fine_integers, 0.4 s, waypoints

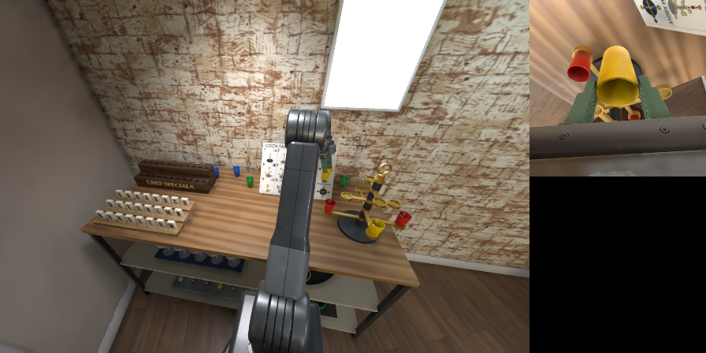R 670 -180 1027, -16 -27 -95, 87 -50 -1, 46. Base. Head 9 36. Camera -80 11 1487, 80 12 -58, 15 -99 0
67003,-17995,102676,25589,14851,-4181,4591,0,0,0,1488,6196

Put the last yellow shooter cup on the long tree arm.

66991,-17976,102700,25580,14847,-4185,4071,-83,-3921,-1,1492,6195
